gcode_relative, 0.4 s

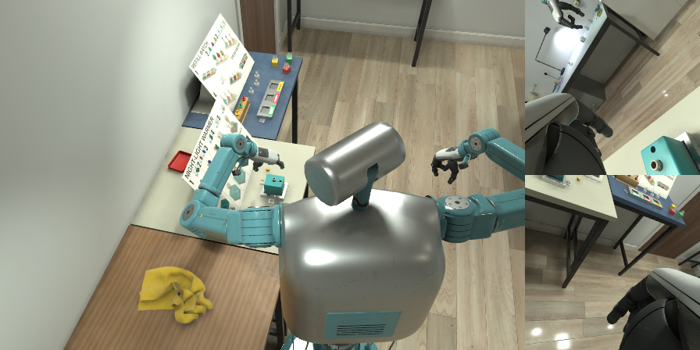R 391 -377 191, -21 -6 -98, 81 56 -21, 25, tips 15 19 124, 15 75 126, 6 43 74. L 492 219 160, 30 -3 -95, -3 100 -4, 54, tips 15 0 124, 15 -94 126, 6 -44 74. Base. Camera -577 188 1419, 64 3 -77, -1 -100 -6

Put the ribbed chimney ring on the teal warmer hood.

T1 G91 G1 X0.0 Y0.0 Z0.0 A0.0 B0.0 C0.0 S24.2
T2 G91 G1 X-60.5 Y13.6 Z-23.2 A-0.7 B6.8 C14.6 S55.3
